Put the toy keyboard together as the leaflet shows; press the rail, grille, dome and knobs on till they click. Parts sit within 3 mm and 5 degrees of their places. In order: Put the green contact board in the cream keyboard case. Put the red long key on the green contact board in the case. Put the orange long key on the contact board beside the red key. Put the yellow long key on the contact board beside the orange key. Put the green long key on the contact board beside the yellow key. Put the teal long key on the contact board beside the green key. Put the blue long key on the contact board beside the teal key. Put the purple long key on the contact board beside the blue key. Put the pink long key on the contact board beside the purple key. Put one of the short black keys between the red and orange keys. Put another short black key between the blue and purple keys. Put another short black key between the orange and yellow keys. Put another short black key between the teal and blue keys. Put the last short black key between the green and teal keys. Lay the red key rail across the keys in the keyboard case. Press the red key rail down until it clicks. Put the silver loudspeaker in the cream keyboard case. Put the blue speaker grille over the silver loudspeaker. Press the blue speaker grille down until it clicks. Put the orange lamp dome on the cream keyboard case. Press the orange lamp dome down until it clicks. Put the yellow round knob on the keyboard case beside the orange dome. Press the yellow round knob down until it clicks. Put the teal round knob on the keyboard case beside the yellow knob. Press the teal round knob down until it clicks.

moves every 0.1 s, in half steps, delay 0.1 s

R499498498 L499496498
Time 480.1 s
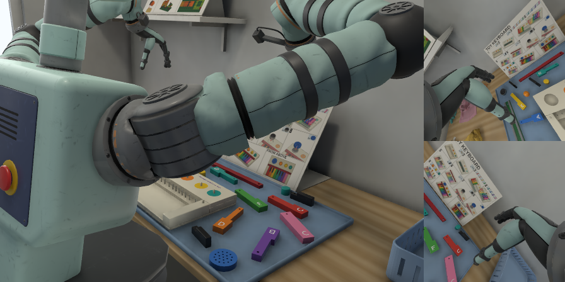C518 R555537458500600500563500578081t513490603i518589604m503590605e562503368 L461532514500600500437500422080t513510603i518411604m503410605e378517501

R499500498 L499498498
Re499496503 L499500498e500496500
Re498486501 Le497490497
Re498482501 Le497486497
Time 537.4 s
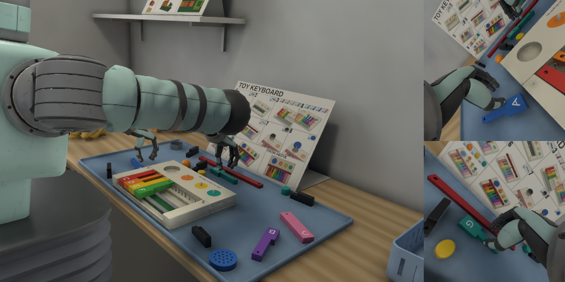C518 R517606509500600500580500560024t512521605i517557606m503557605e511542423 L453606519500600500423500437025t513480604i518442605m503442606e367557537

R499524496
R501522496t501504500i500497500m500498500
R501512496t501507500i500494500m500495500 L499496498
R499502498i500494500
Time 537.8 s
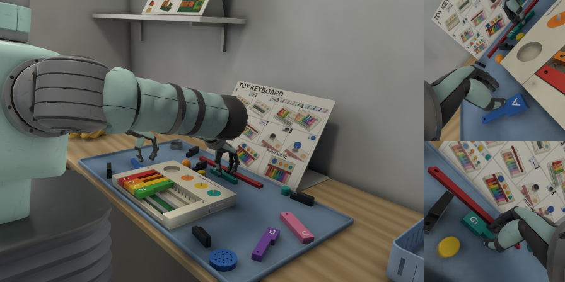C518 R517611509500600500581500559023t512521605i517557606m503557605e510545423 L453606519500600500423500437025t513480604i518442605m503442606e367557537

Rt500506500i500493500m500495500
Rt500505500i500493500m500495500
Rt500501499i500498499m500495500
Rt500503499i500496499m501500500
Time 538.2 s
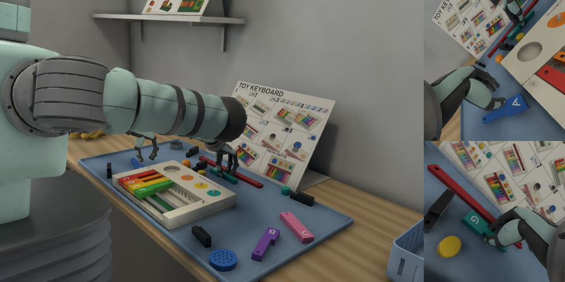C518 R517612509500600500581500559012t513527605i518551606m503552605e510546424 L453606519500600500423500437025t513480604i518442605m503442606e367557537

Rt501509497i500493498m500499499
Rt501516495i500490497m500498498
Rt502520493i499487495m500495497
R499494496t502518494
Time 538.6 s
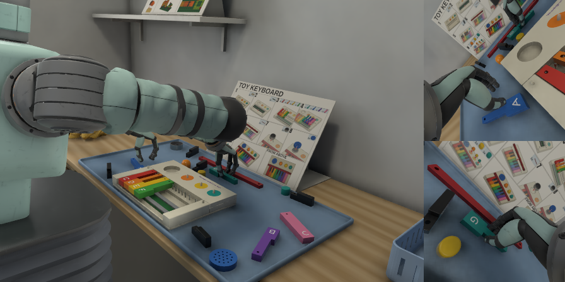C518 R517612509500600500581500559010t513527605i518549606m503551605e510546424 L453606519500600500423500437025t513480604i518442605m503442606e367557537

R499476496
R499454496500498500500
R489436485500486500500m500496499
R471428470500470500500e536454464
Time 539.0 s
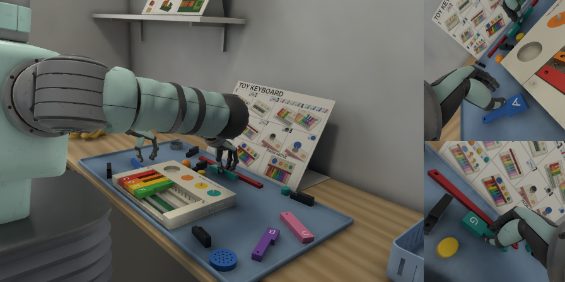C518 R516607509500600500580500560009t512528605i517549606m503550604e511543423 L453606519500600500423500437025t513480604i518442605m503442606e367557537

R454448450500450500500
R438480435500432500500
R429496427498424501500
R427498428498422501500
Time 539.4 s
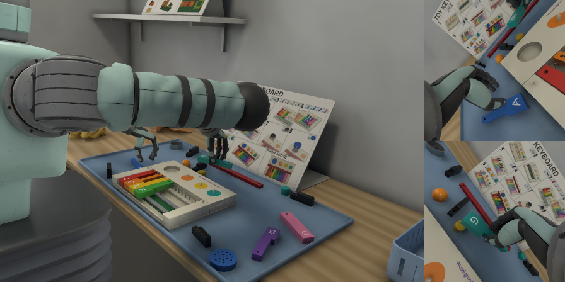C518 R507597499501600501555499584009t512528605i517549606m503551605e520537411 L453606519500600500423500437025t513480604i518442605m503442606e367557537

R427498428499420503500
R426500426499420503500e518482447
R427498428499420503500
R427498430498422501500
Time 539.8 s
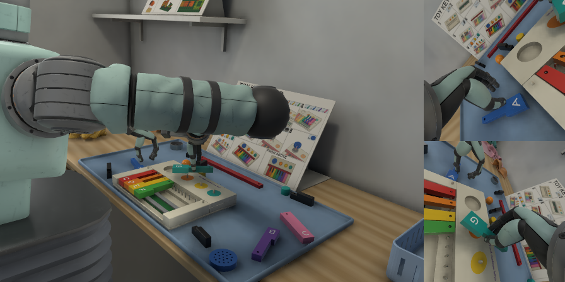C518 R493598486501600500506500600009t512528605i517549606m503551605e525535397 L453606519500600500423500437025t513480604i518442605m503442606e367557537

R430500431501424502500
R436502435499430503500
R453514455498450501500
R475526475498474501500
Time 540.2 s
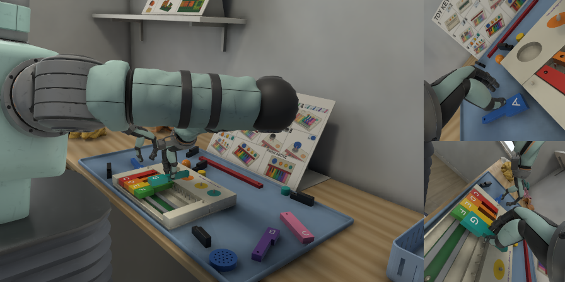C518 R476598469501600500445500584009t512528605i517549606m503551605e527530392 L453606519500600500423500437025t513480604i518442605m503442606e367557537

R488522489499490503500
hold
hold
R499496496
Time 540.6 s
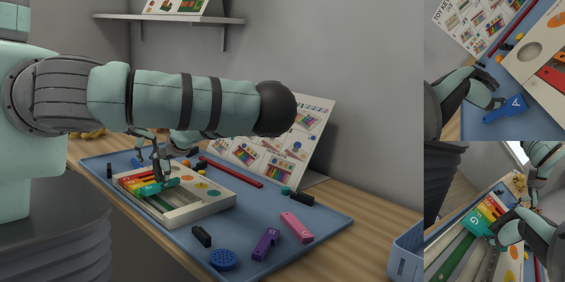C518 R473602467500600500436500577009t512528605i517549606m503551605e527533393 L453606519500600500423500437025t513480604i518442605m503442606e367557537

hold
R499500498501502502500
R499504498501506504500
R499506498501506502500
R497506499
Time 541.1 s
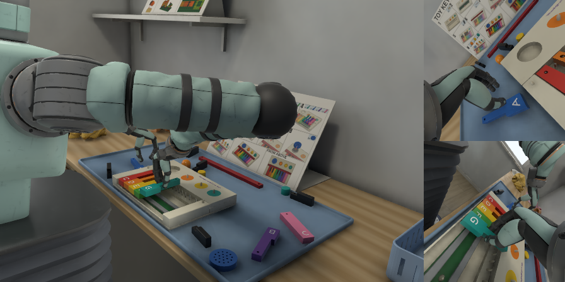C518 R473603466499600500437499577009t512528605i517549606m503551605e527533392 L453606519500600500423500437025t513480604i518442605m503442606e367557537

R497506497
R499506496
R499504498
hold
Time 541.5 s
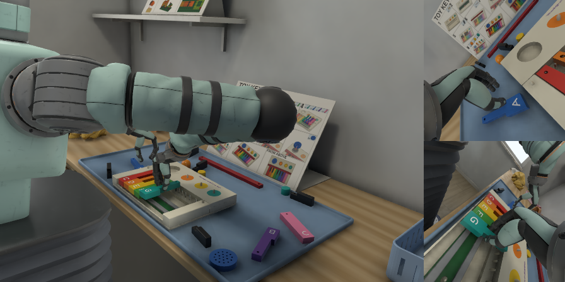C518 R473605466498600500438499579009t512528605i517549606m503551605e526535392 L453606519500600500423500437025t513480604i518442605m503442606e367557537

hold
R497500499500502500500 L497478499
R496504501501504502500t503514496i500491497 L490462501500506500500
Rt501505499i500497499m500499500 L467474509498522501500
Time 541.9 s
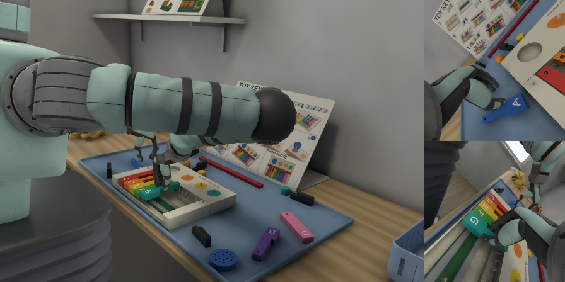C518 R473605466498600500438499579009t512528605i517549606m503551605e526536392 L453606519500600500423500437025t513480604i518442605m503442606e367556537

Rt500499500i500501500m500501500 L448496515500536500500
Ri499501500m500502500 L460516512500528500500
Rt500498500i500502500m500502500 L482526504
R501498497t500498500i500502500m500503500 L498520501500502500500
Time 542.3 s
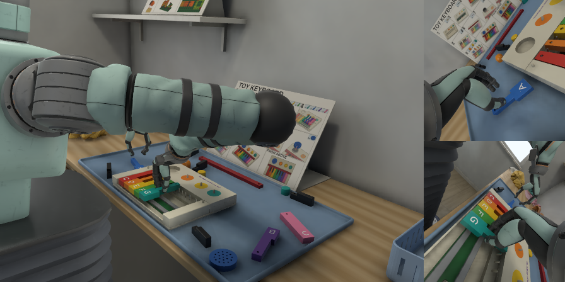C518 R472606467498600500440498580012t513526605i518551606m503552605e526536392 L445603522500600500412500453025t513480604i518442605m503442606e355548538

Rt500496499i500506499m500504500
R501490497i500505499m500502500
R499480496t500498500i500503500
R504466492497502497500i500501500 L497496497
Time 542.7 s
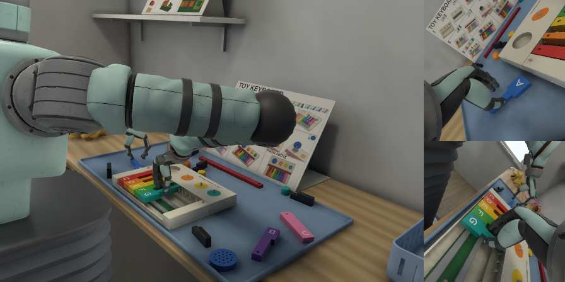C518 R473606467497600500440498580019t512523604i517555605m503555605e526536392 L445606522500600500411500454025t513480604i518442605m503442606e355549537

R514458485491508492500t500498500i500503500m500503500
R542464467480518486500t500495500i500506500m500507500
R567474450468528481500
R581482441464540481500
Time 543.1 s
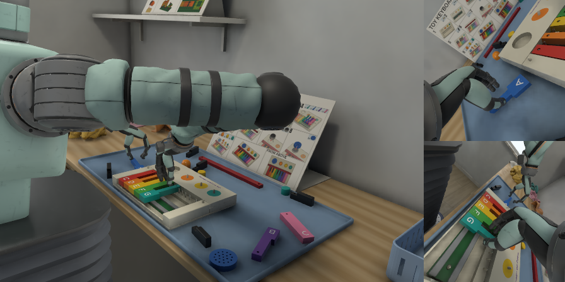C518 R478598463503600493446508584024t512521604i518558606m503558605e527527390 L444606522500600500411500454025t513480604i518442605m503442606e355549537

R584486437464550483500
R584488437469560489500
R581492441477570495500
R574496445489574498500
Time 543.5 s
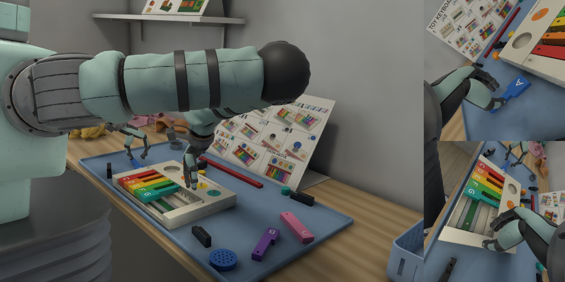C518 R496595449506594466480534592032t512518605i518562606m503562605e527516382 L445606522500600500411500454025t513480604i518442605m503442606e355549537

R567498450497576499500
R560498452501576497500
R554500454505576496500e491488450
R549500458508576493500
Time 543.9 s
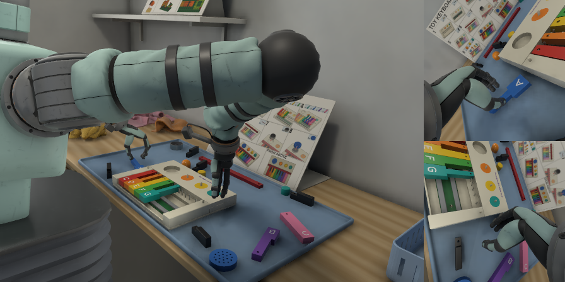C518 R509595439488592464527538588032t512518605i518562606m503562605e526512369 L445606522500600500411500454025t513480604i518442605m503442606e355549537

R546502461509576490500
R542504462511574488500
R539502466509574484500
R535502467508574480500
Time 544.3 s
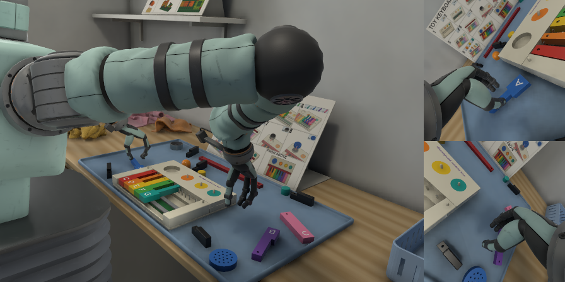C518 R519596431476595481573531561032t512518605i518562606m503562605e524511359 L445606522500600500411500454025t513480604i518442605m503442606e355549537

R533504468506574479500
R534504469504574480500
R531504473501572478500e510504535
R522506478499556484500e509498539
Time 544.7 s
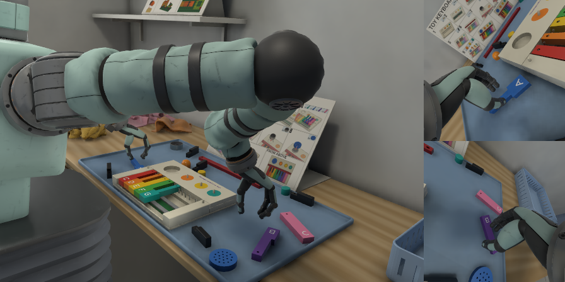C518 R529597423486599500599514506032t512518605i518562606m503562605e525513359 L445606522500600500411500454025t513480604i518442605m503442606e355549537

R516508486496540489500e508506535
R514508487495532491500e507504532
R509510490497526492500e506536513
R504506494498516494500e506574479
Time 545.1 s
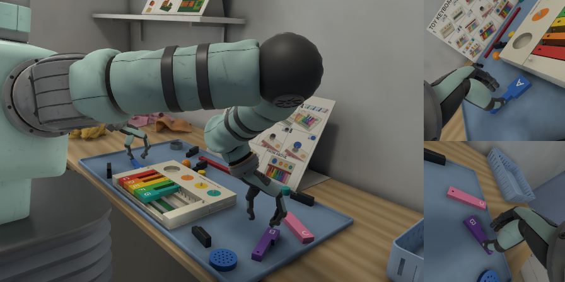C518 R534599420496600501596504471032t512518605i518562606m503562605e526513365 L445606522500600500411500454025t513480604i518442605m503442606e355549537

R502500495499508498500e500576464
R501498496e496564470
Re494558475
Re492560477
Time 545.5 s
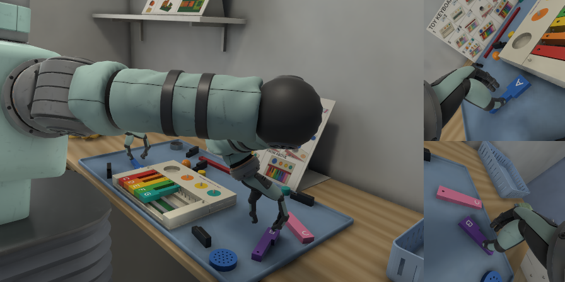C518 R535600419498600501593502463032t512518605i518562606m503562605e526527360 L445606522500600500411500454025t513480604i518442605m503442606e355549537

Re490562478
Re488564483
Re484568484
R501510502501502497500e468608488
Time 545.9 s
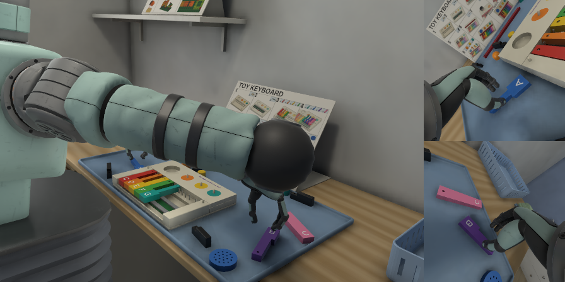C518 R535600419498600500593502463032t512518605i518562606m503562605e524541355 L445606522500600500411500454025t513480604i518442605m503442606e355549537

R503526509502504495500e425688504
R506532494501512496500e388712517
R504522480499512496500e416628514
Re468540507
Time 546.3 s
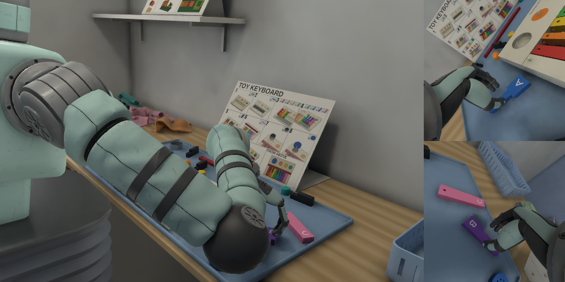C518 R536604420499600501592502461032t512518605i518562606m503562605e509574355 L445606522500600500411500454025t513480604i518442605m503442606e355549537

R498498501
hold
hold
hold
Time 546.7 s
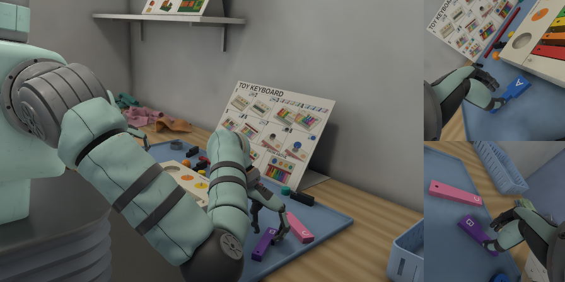C518 R536606418500600501591500458032t512518605i518562606m503562605e505579355 L445606522500600500411500454025t513480604i518442605m503442606e355549537

hold
R497496499
L498496501
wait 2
L497512499
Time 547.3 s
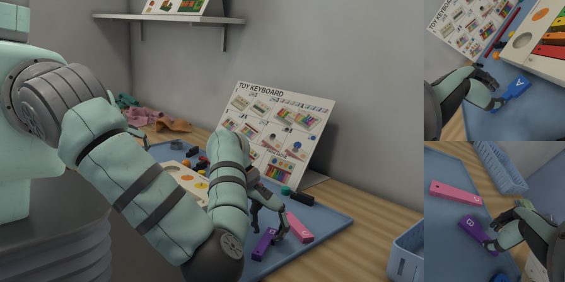C518 R536606418500600501591500458032t512518605i518562606m503562605e505579355 L445606522500600500411500454025t513480604i518442605m503442606e355549537

L497524497
L497526497
L499522498t500498500i500502500m500504499
L499512498t500496500i500504500m500506499
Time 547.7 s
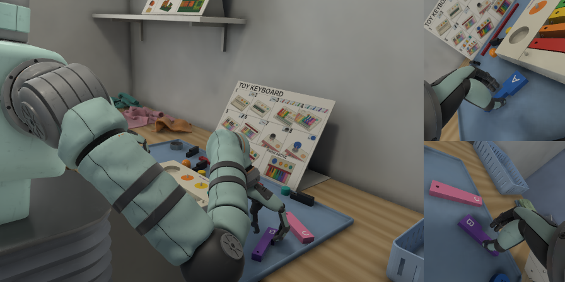C518 R536606418500600501591500458032t512518605i518562606m503562605e505579355 L444611522500600500411500454025t513480604i518442605m503442606e354552536

Li500504500
Lt500496500i500504500m500505500
Lt500497500i500504500m500504500
Lt500497500i500504500m500504500
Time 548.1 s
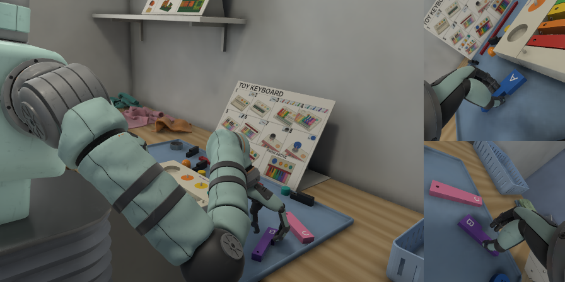C518 R536606418500600501591500458032t512518605i518562606m503562605e505579355 L444612522500600500411500454015t513475604i518446605m503448605e354553536

Lt500497500i500504500m500505500
Lt500501500i500505500m500499500
Li500505500m500499500
Lt500496499i500502499m500501499
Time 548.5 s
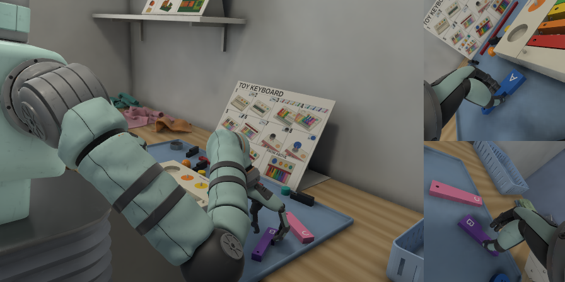C518 R536606418500600501591500458032t512518605i518562606m503562605e505579355 L444612522500600500411500454012t513475604i518450605m503451605e354553536

Lt501488497i499504498m500504499
Lt502482495i499507497m500506498
L497494499t502483495i499509497m500506498
L497478499i500510496
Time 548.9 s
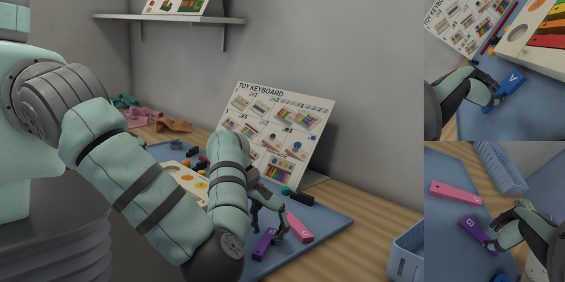C518 R536606418500600501591500458032t512518605i518562606m503562605e505579355 L444612522500600500411500454009t513473604i517451605m503451605e354553536

L501458497t501485495m501507498
L506436487500506500500
L512426475500516500500
L526448447500534500500
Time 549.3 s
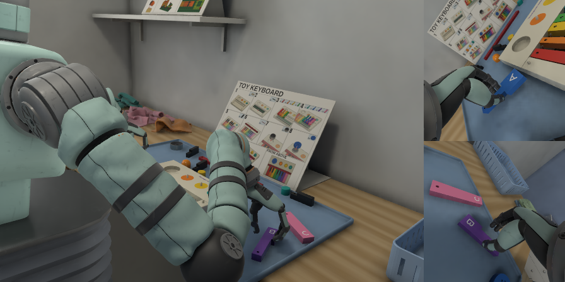C518 R536606418500600501591500458032t512518605i518562606m503562605e505579355 L445602520500600500410500457009t513473604i518451605m504451606e355548537

L541478423500548500500
L548494412500556500500
L549498409500558500500
L548498410500556500500
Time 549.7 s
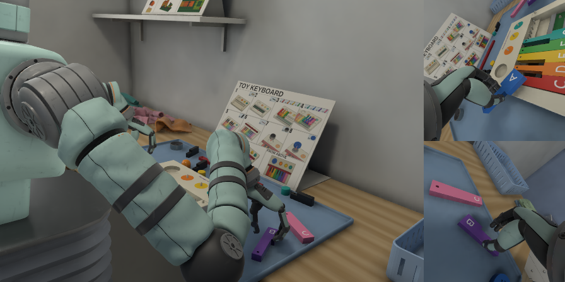C518 R536606418500600501591500458032t512518605i518562606m503562605e505579355 L453598506500600500401500486009t513473604i518451605m504451606e365550539

L548496410500556500500
L548496410497556499500
L548496410497556499500
L546498411500556500500
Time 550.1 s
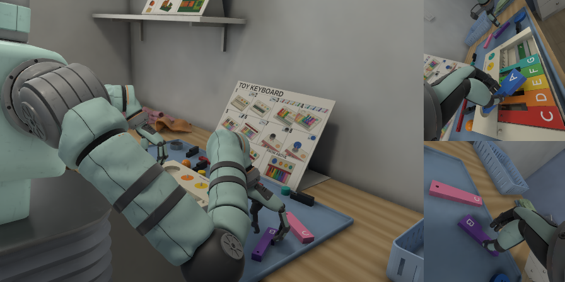C518 R536606418500600501591500458032t512518605i518562606m503562605e505579355 L465598484500600500406500534009t513473604i518451605m504451606e383555538

L546498412500556500500
L544498418498552501500
L538502426497546499500
L524516452499530498500m500507496
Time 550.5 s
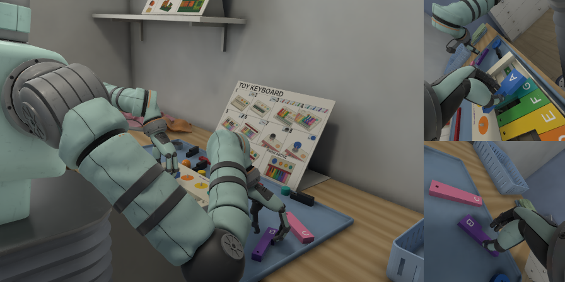C518 R536606418500600501591500458032t512518605i518562606m503562605e505579355 L475598465499600500428499569009t513473604i518451605m504451606e404556533

L509524478499514498500
L500516494
L497504499
L498498501500500500500
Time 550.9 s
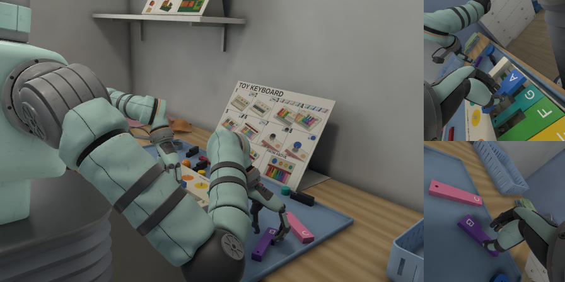C518 R536606418500600501591500458032t512518605i518562606m503562605e505579355 L478602461500600500435500576009t513473604i518451605m504451605e410559528

hold
hold
L497500499499502498500
L495502498501504496500
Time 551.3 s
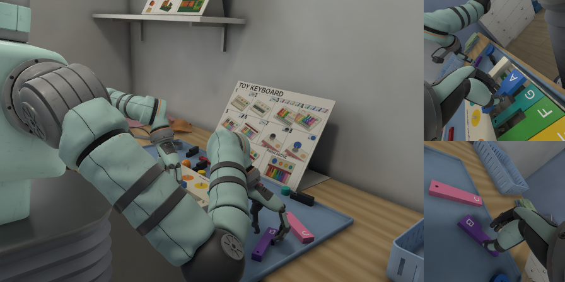C518 R536606418500600501591500458032t512518605i518562606m503562605e505579355 L478602461500600500435500576009t513473604i518451605m504451605e410559528

L495504498
L497506499
L498508501
L498508501
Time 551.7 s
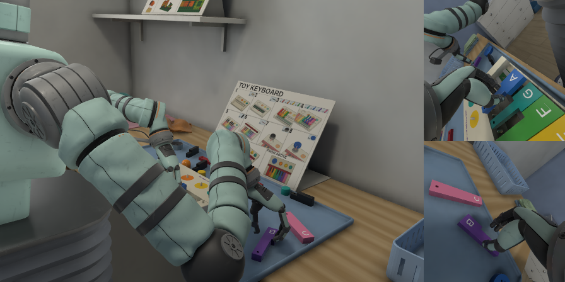C518 R536606418500600501591500458032t512518605i518562606m503562605e505579355 L478604460502600500437501577009t513473604i518451605m504451605e409560528

hold
hold
L497498499
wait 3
R497474503501494502500e525470498 L498500501500502500500
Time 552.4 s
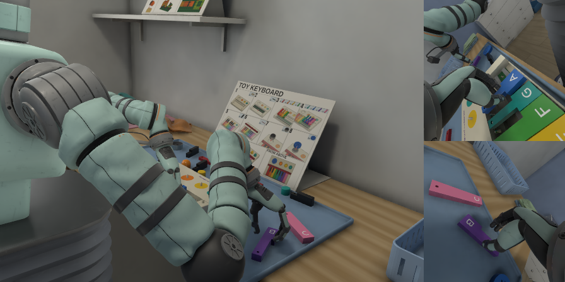C518 R536606418500600501591500458032t512518605i518562606m503562605e505579355 L478605460502600500437501577009t513473604i518451605m504451605e409561527

R495452504500484506500e573390479 L498506501
R497454499503466516500e556392460 L496508501499502498500
R501464496505446526500e505456452 L496508501499502498500t501488497i499507498m500505498
R500472500503432528500e485498461 L497502499500502500500t500496499i500502499m500502499
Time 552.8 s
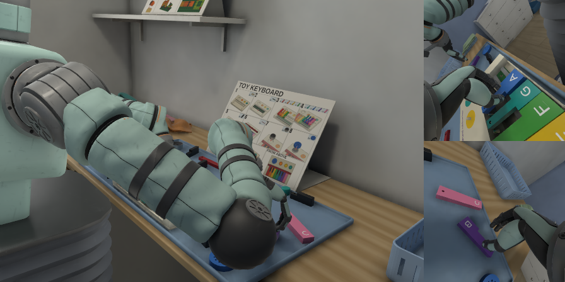C518 R536600418494600501595506470032t512518605i518562606m503562605e515564350 L478607461502600500438501578009t513473604i518451605m504451605e408562527

R500482500501430527500e485508474 Lt500501500i500499500m500499500
R501488502498428526500e490508489 L498498501t500501500i500499500m500498500
R501490504496428525500e497508503 Lt500501500i500498500m500498500
R499492504492426520500e503508514 Lt500502500i500498500m500498500
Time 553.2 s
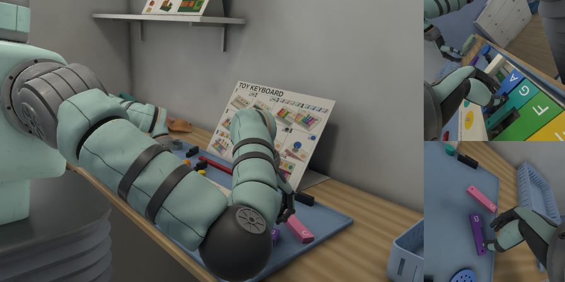C518 R536596418476597495596524515032t512518605i518562606m503562605e512564344 L478607460502600500438501579012t513474605i518450605m504450605e408562527

R495492504492424513500e506506519 Lt500503500i500497500m500497500
R495492504492424509500e505508521 L497488499
R494494502494424506500e504510524 L497480499t500501500i500497500m500496500
R494496502495424504500 L497468503500498500500
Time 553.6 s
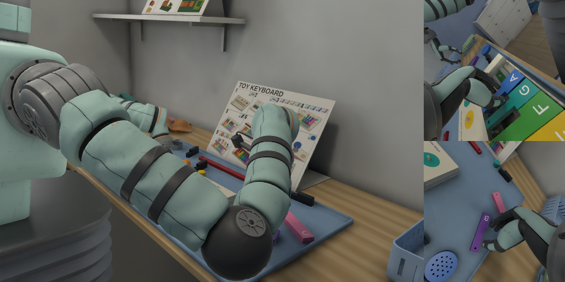C518 R536595418473592472564539566032t512518605i518562606m503562605e512565347 L478607460502600500438501579017t513477605i518447605m504447605e409562527

R492496503498426501500e498516520 L499460511500492500500
R492496501504426499500e493522517 L508464535500470500500
R493498498508424499500e489524512 L517474562500446500500
R493500498511424501500 L522486577500436500500
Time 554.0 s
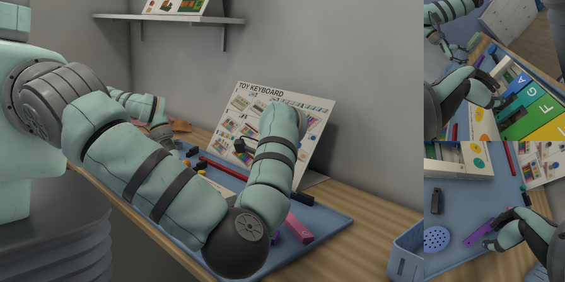C518 R535595418491592461518540590032t512518605i518562606m503562605e512568350 L479600464502600500430501572020t513477605i518445605m504444605e408558530

R493502498515426501500 L523494581500432500500
R495502498518428504500e487526513 L521498581500430500500e479510505
R497504497520428508500 L521498581500430500500
R497506497522430514500 L524498583500430500500
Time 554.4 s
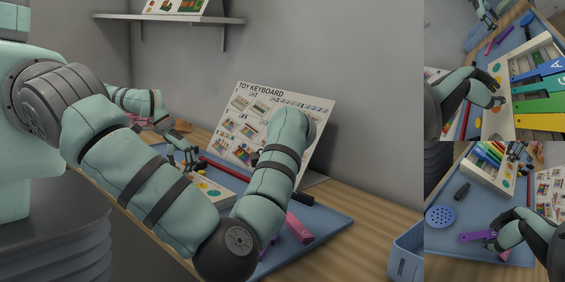C518 R535595418508595470472531591032t512518605i518562606m503562605e509573352 L483599479501600500406501535020t513477605i518445605m504444605e402557533

R499508496523430518500e504502518 L524498583500430500500
R499516496519432519500e510496524 L522498583502428499500
R499524496515438520500e519484519 L521498581502430499500
R499530498511456515500e514490516 L523500581500430500500
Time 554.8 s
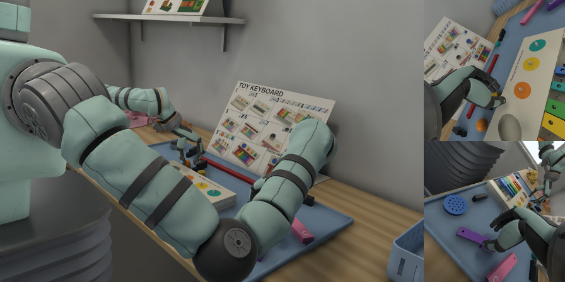C518 R535599418506600493422509561032t512518605i518562606m503562605e510574355 L490598500501600500403501476020t513477605i518445605m504444605e402558532

R499534498504478507500 L523500581501430502500
R497520499 L523498579503432501500
L518500572502438499500
L513508551500456500500
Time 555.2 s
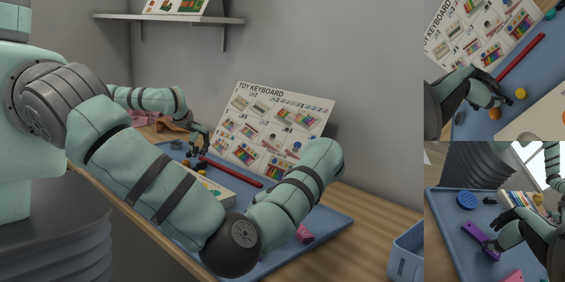C518 R535605418500600499410500543032t512518605i518562606m503562605e511574358 L495599518500600500428500430020t513477605i518445605m504444605e408558530

R497496499500500500500 L508516529500474500500
L501512515502488499500
L497504503502496499500
R496496501
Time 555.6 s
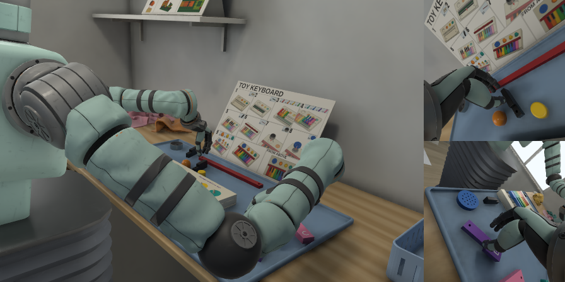C518 R535605418500600499410500543032t512518605i518562606m503562605e511574357 L498602526500600500446500416020t513477605i518445605m504444605e412559527

hold
hold
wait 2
R496496501
hold
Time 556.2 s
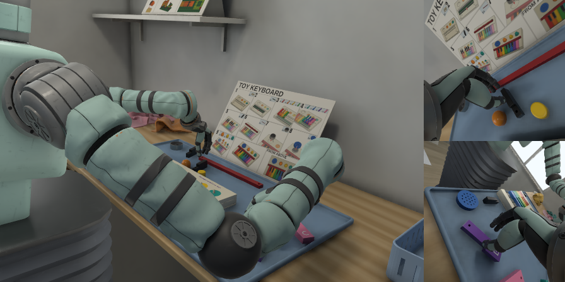C518 R535605418500600499410500543032t512518605i518562606m503562605e511574358 L498602526500600500447500415020t513477605i518445605m504444605e412559527

hold
hold
R499512498502500499500
R503524497
R501528497
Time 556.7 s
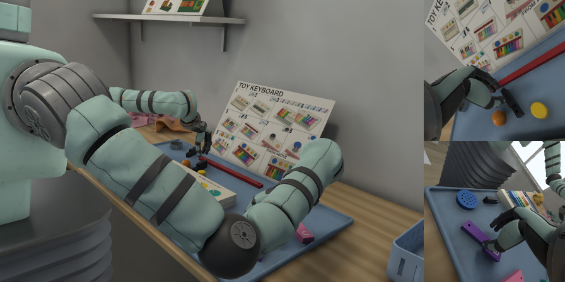C518 R535607418500600499410500543032t512518605i518562606m503562605e510575358 L498602526500600500447500415020t513477605i518445605m504444605e412559527

R497524499t500504500i500496500m501497500
R497512499t500506500i500493500m501495500
hold
Rt500505500i500493500m500495500
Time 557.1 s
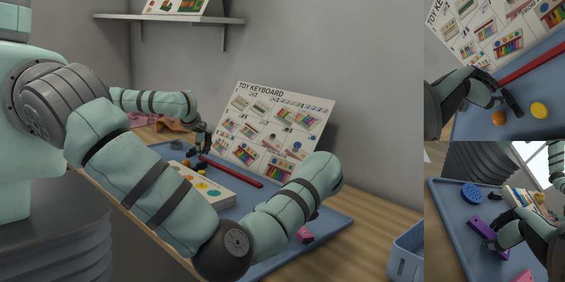C518 R535612418500600500410500543027t512520605i518559606m504560605e508577359 L498602526500600500447500415020t513477605i518445605m504444605e412559527

Rt500504500i500493500m500495500
Rt500499500i500497500m500495500
Ri500499499m500495500
Rt501505498i500494498m500499499
